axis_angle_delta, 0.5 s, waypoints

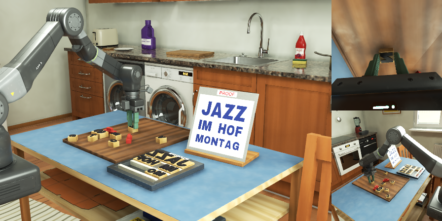R 710 70 34, 0 0 -100, -11 -99 0, 33. Base. Camera -381 -1232 530, 68 69 -25, 71 -71 -1

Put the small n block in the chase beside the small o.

position: -0.4 -0.4 2.7; rotation: 0.00 -0.01 -1.00 1.5; gripper: 2.8
base: 0.0 0.0 0.0
